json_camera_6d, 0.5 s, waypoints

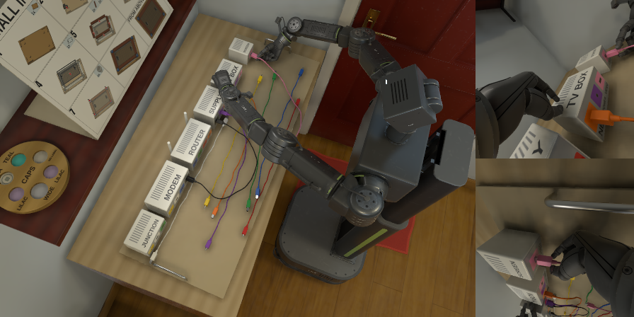R 89 -443 1686, -89 42 -17, 4 44 90, 3, tips 5 31 102, 13 56 106, 6 38 53, -8 37 47, -18 35 43. L -61 -314 1570, -17 -5 98, 25 96 9, 1, tips 13 -30 103, 13 -51 106, 5 -36 62, -8 -34 56, -18 -33 50. Base. Camera 1397, 3 -41 -91
{"right": {"position": [0.089, -0.443, 1.686], "rotation": [-0.449, -0.795, 0.408, 0.038, 0.439, 0.898], "gripper": 0.003, "thumb": [0.005, 0.031, 0.102], "index": [0.013, 0.056, 0.106], "middle": [0.006, 0.038, 0.053], "ring": [-0.008, 0.037, 0.047], "little": [-0.018, 0.035, 0.043]}, "left": {"position": [-0.061, -0.314, 1.570], "rotation": [0.952, -0.265, 0.155, 0.253, 0.963, 0.092], "gripper": 0.001, "thumb": [0.013, -0.030, 0.103], "index": [0.013, -0.051, 0.106], "middle": [0.005, -0.036, 0.062], "ring": [-0.008, -0.034, 0.056], "little": [-0.018, -0.033, 0.050]}, "base": [0.000, 0.000, 0.000]}

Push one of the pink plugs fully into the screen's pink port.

{"right": {"position": [0.095, -0.440, 1.687], "rotation": [-0.448, -0.812, 0.375, 0.017, 0.411, 0.911], "gripper": 0.007, "thumb": [0.011, 0.026, 0.104], "index": [0.013, 0.054, 0.105], "middle": [0.006, 0.038, 0.058], "ring": [-0.008, 0.035, 0.052], "little": [-0.018, 0.033, 0.047]}, "left": {"position": [-0.058, -0.311, 1.583], "rotation": [0.952, -0.266, 0.150, 0.255, 0.963, 0.089], "gripper": 0.023, "thumb": [0.020, -0.007, 0.106], "index": [0.013, -0.052, 0.106], "middle": [0.005, -0.036, 0.062], "ring": [-0.008, -0.034, 0.056], "little": [-0.017, -0.033, 0.050]}, "base": [0.000, 0.000, 0.000]}
